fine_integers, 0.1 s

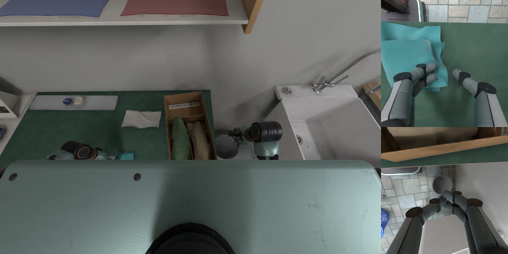R 325 -232 157, 25 5 -97, 97 0 25, 0, tips 0 -4 145, 12 5 146, -12 4 146. L 229 459 25, -3 -3 -100, 1 100 -3, 31, tips 0 24 146, 12 -23 147, -12 -24 147. Base. Head 0 66. Camera 111 1 770, 41 0 -91, 0 -100 0
32498,-23173,15742,20981,21207,3211,0,0,-447,14505,1151,452,14595,-1151,387,14620,22912,45940,2460,-223,-31120,420,3085,0,2449,14576,1151,-2337,14696,-1151,-2354,14657,0,0,0,2,11491

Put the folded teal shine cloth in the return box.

32484,-23183,15746,20983,21207,3222,49,0,-289,14479,1151,349,14548,-1152,240,14540,22953,47050,2558,-215,-31028,29,3081,0,2471,14542,1151,-2328,14701,-1151,-2356,14654,0,-6,-1,2,11489
